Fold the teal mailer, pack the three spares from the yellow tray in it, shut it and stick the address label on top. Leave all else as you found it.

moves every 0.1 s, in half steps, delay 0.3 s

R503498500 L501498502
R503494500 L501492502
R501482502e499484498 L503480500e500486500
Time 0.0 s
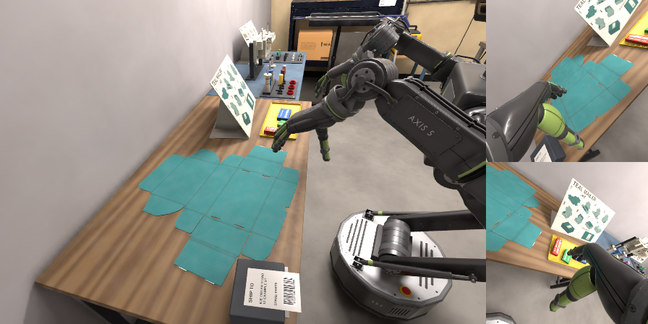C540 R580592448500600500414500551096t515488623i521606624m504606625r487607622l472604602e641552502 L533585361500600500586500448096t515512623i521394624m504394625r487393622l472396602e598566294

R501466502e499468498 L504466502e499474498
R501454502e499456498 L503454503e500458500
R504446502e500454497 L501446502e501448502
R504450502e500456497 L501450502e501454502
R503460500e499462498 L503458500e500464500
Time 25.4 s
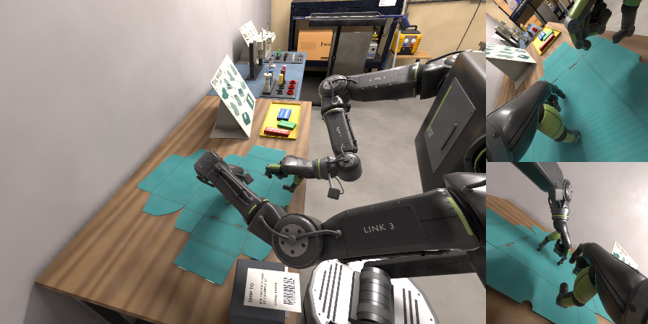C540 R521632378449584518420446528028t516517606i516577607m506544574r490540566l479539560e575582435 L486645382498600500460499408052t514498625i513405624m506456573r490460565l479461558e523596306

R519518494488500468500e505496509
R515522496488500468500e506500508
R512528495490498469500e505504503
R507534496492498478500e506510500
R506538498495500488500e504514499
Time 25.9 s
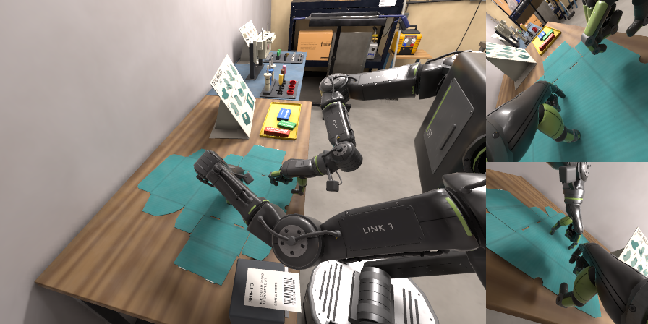C540 R527637376477597508408475532028t516517606i516577607m506544574r490540566l479539560e576581438 L486645382498600500460499408052t514497625i512405624m506456573r490460565l479461558e523596306

R503534500498500494500
R502528499
hold
R503504500
hold
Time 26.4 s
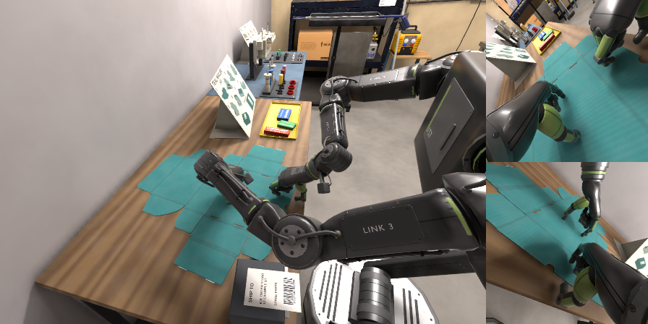C540 R530646375494600502405494532028t516517606i516577607m506544574r490540566l479539560e578584438 L486645382498600500460499408052t514497625i512405624m506456573r490460565l479461558e523596306

hold
R498506501i500499501 L505528493
R496510501 L505534493
R494510502 L506536492
R491510505
R481508508 L505536490
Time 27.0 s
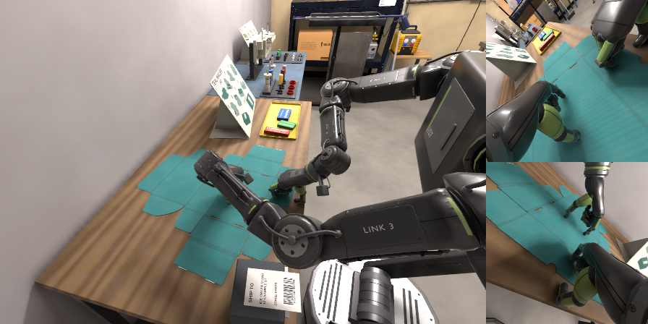C540 R529648375494600502405494532028t516517606i516577607m506544574r490540566l479539560e578585438 L486645382498600500460499408052t514498625i512405624m506456573r490460565l479461558e523596306

R473506512 L507536489
R481498511501500502500i500503501
R489490509501500504500t501500500
R490478506506502516500
R491466505509502526500e495490497
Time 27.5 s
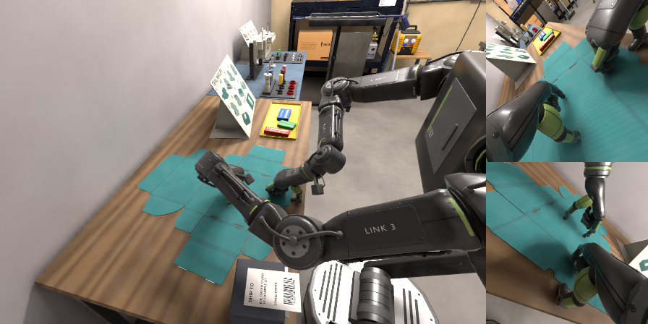C540 R526648376495600502405494532028t516516607i516575607m506544574r490540566l479539560e578585438 L487645382498600500460499408052t513498624i511406624m506456573r490460565l479461558e523597306

R490458506512500532500t499504499i500499500e493488498
R485456507513500536500t499505498e493492495 L508536491
R481458508513500536500e493494495
R478458511511502538500t498507497e494494492
R472462513511502538500t498507496e495498494
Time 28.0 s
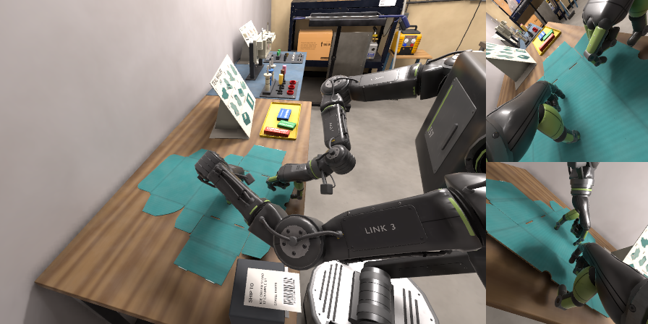C540 R525641377476597508408474530032t517513608i516577608m506544574r490540566l479539560e577583438 L487645382497600500460499408052t512498624i511406624m506456573r490460565l479461558e523596305

R473472512511500535500t498506497e500510494
R479486512508502522500t499505498e503512497
R487498509
Rt500501499
Rt500499500
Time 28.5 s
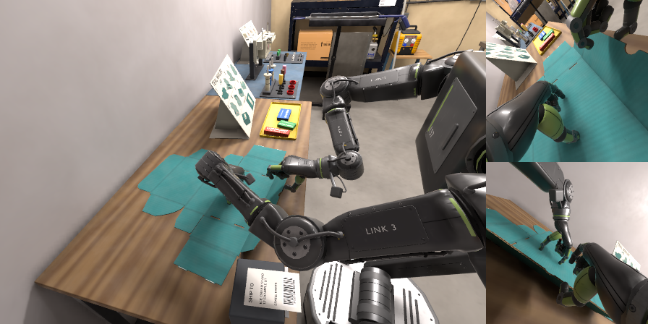C540 R521631378447583517421445526026t516519606i516576608m506544574r490540566l479539560e576583436 L487645382497600500461499408052t512498624i511406624m506456573r490460565l479461558e523597305

hold
R501498502501500502500t500498501 L507534489
R520492493t500498500e508520501 L507530489
R532494486500500500500t500498500e514534498 L508526491
R529520488496500493500 L508524491
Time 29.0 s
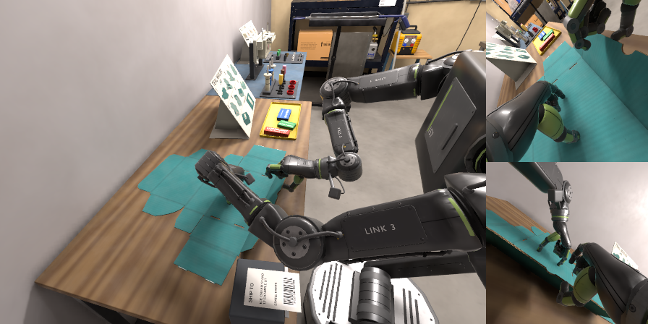C540 R520631379446582518422443527025t516520605i516576608m506544574r490540566l479539560e576584436 L487645382498600500460499408052t512498624i511406624m506456573r490460565l479461558e523597305

R519548492494500484500t500499501
R510560497494500481500
R498554501494500481500e508512501
R475536514493500482500t500499500e501492507
R459508519495500488500
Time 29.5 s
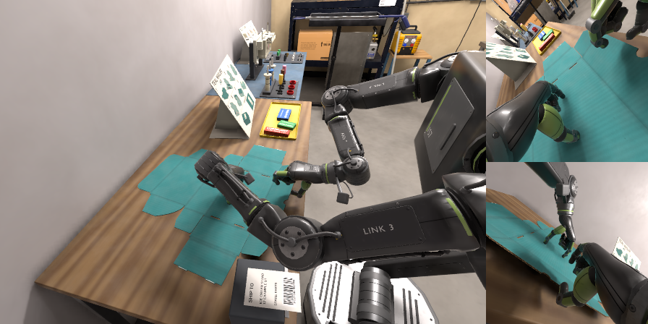C540 R527638376453587516418450528027t516518606i516576608m506544574r490540566l479539560e579591436 L487645382498600500460499408052t512498624i511405624m506456573r490460565l479461558e523597305

R472470513502500506500
R488446505507500523500
R491446505509500529500
R490458506510500531500e492490496
R491462508509500532500t500502499e492490496
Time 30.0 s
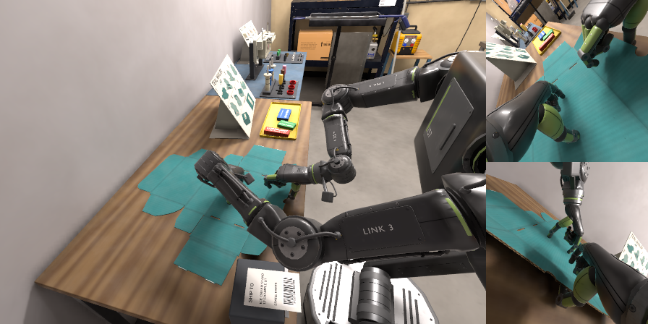C540 R521640379457589515415455529029t516516607i516576608m506544574r490540566l479539560e580590437 L487645382498600500460499408052t512498624i511405624m506456573r490460565l479461558e523597305

R486464514509500529500
R475476529507500518500t499503498
R464488547
R459500556e513476531
R457508560500500500500e513478528
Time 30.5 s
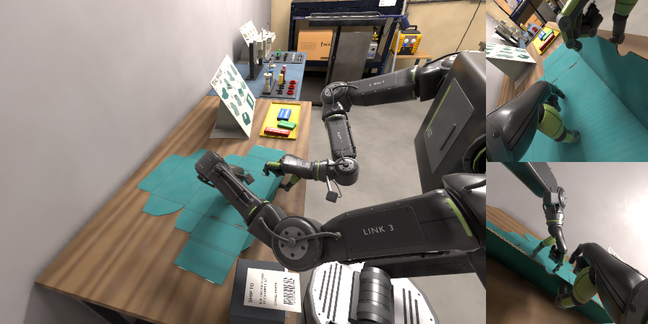C540 R516629381435573522431432523030t518515607i516576608m506544574r490540566l479539560e579588437 L487645381498600500460499408052t512498624i511405624m506456573r490460565l479461558e523597305

R458518559t498501499e512484524
R465522551t497501499
R479516531
R504504507t498499500
R542490488500500497500
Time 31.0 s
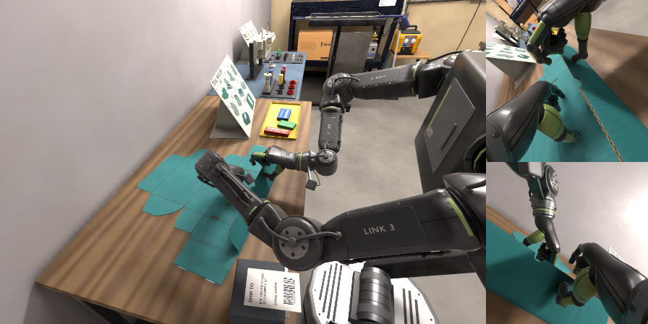C540 R506630395434572522432430523027t517518606i516576608m506544574r490540566l479539560e581583443 L487645381498600500460499408052t512498624i511405624m506456573r490460565l479461558e523597305

R573486478499500496500t500498501e512504511
R587502479t500498501e514514507
R583516493499498498500e522518513
R562514526499492498500t501499500e540498537
R542510556500488497500e556474560
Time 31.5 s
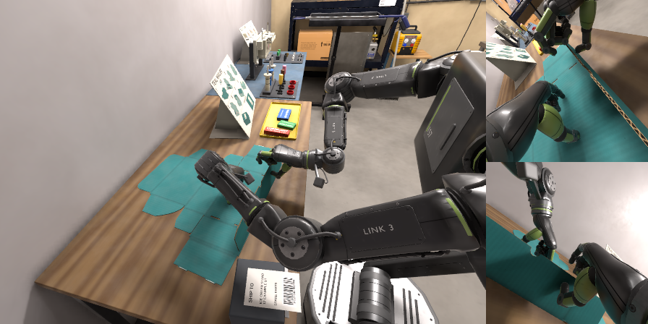C540 R514629394435573522431431523027t515518606i516576608m506544574r490540566l479539560e584584446 L487645381498600500460499408052t513498624i511405624m506456573r490460565l479461558e523597305

R534506568500484497500e567460566
R529506559499486496500e570470558
R517502533499492498500
hold
hold
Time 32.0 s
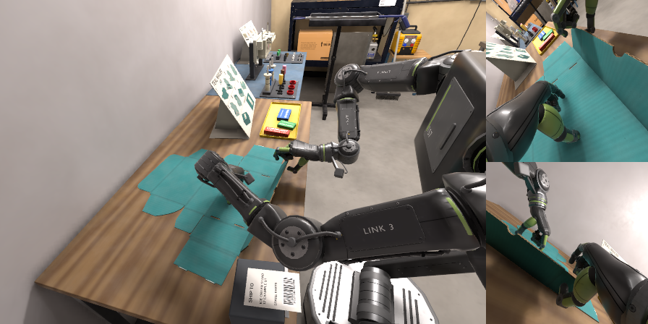C540 R528633405434574515428433516028t516517607i516576608m506544574r490540566l479539560e596580457 L487645382498600500460499408052t513498624i511405624m506456573r490460565l479461558e523597305

hold
Re507506502
Re525524505
Re539538506
Re545544504
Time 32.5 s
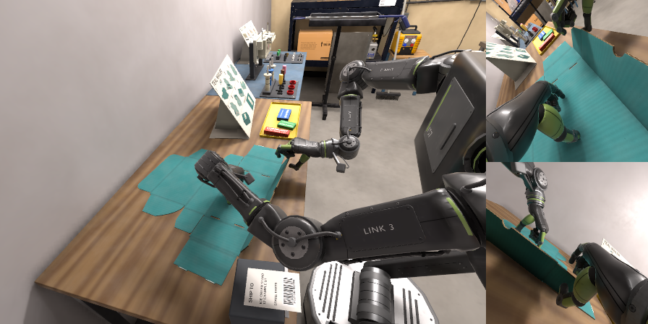C540 R530633407434574513428433515028t516517607i516576608m506544574r490540566l479539560e602579461 L487645381498600500460499408052t513498624i511405624m506456573r490460565l479461558e523597305

R502500499500500500500e545544501
Re544544496
Re543542495
Re542542491
Re541540489
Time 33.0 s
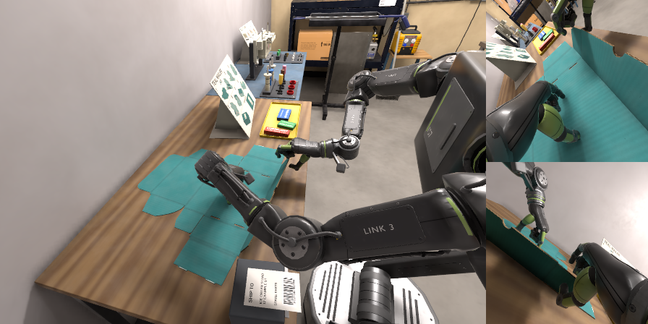C540 R530633407435574514427433515028t516517607i516576608m506544574r490540566l479539560e611589462 L487645382498600500460499408052t513498624i511405624m506456573r490460565l479461558e523597305

R503500497e535534489
R506500495e520520493 L508522491
R498496501500494500500
R477488517500480500500
R460484527500468500500
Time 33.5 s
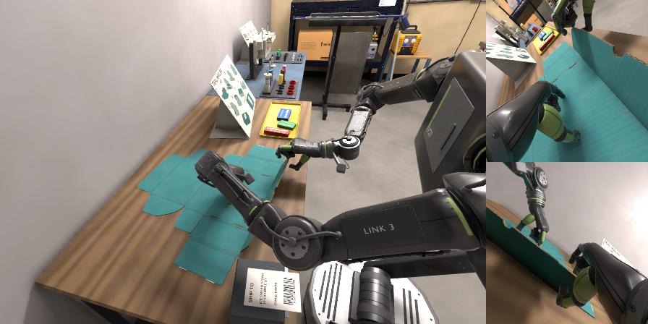C540 R530633407434574514427433515028t516517607i516576608m506544574r490540566l479539560e622599459 L487645382498600500460499408052t513498624i511405624m506456573r490460565l479461558e523597305

R457486523500464500500
R459488514497464500500
R463490505497462500500
R465492499500462500500t500501500
R468494493500464500500
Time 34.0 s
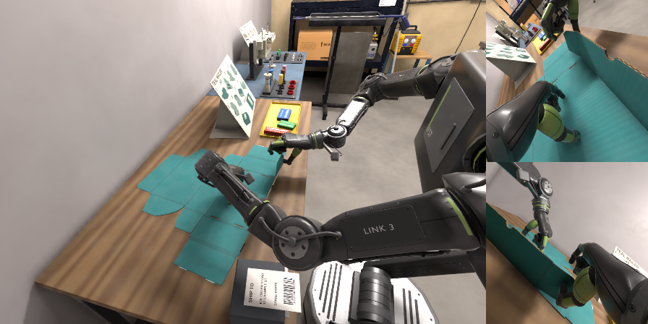C540 R522631411433574498426433497029t516516607i516576608m506544574r490540566l479539560e625592464 L487645381498600500460499408052t513498625i511405624m506456573r490460565l479461558e523597305

R471494488498464501500
R474496482500462500500
R479496478500462500500
R482496473500464500500e487554466
R487494466499464498500e474544467
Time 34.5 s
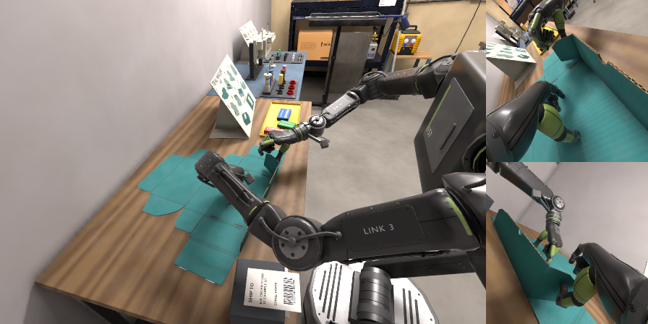C540 R513629409438574475431433472028t516517607i516576608m506544574r490540566l479539560e623590465 L487645382498600500460499408052t513498625i511405624m506456573r490460565l479461558e523597305

R490492461499464498500e465528472
R496490456500464500500e461518476
R501490452500464500500t500500499e461510478
R510492450500464500500
R523498444500464500500
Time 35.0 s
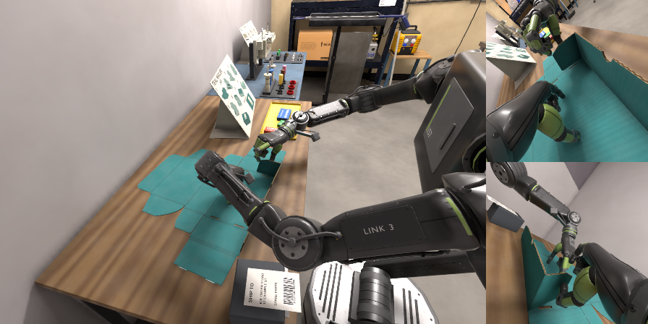C540 R510628400450574455445433450028t516517607i516576608m506544574r490540566l479539560e618601457 L487645382498600500460499408052t513498625i511405624m506456573r490460565l479461558e523597305

R533508440500466500500
R540518439500472500500
R537520450499482498500
R522512473
R498498504500498500500
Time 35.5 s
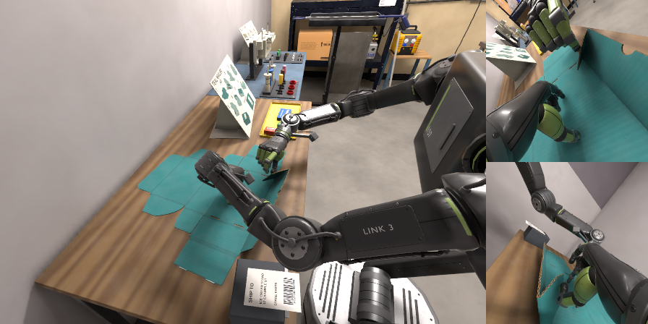C540 R516628385467574442464433435027t516518606i516576608m506544574r490540566l479539560e609603452 L487645381498600500460499408052t513498625i511405624m506456573r490460565l479461558e523597305

R473484536504500499500
R461476562509500495500 L508512494
R473480573515500493500 L509488495
R498492572521500490500t500499500 L514464501t501501500i504503502m500500501r500500501l500500502e490482498
R526502562527500488500 L520448514
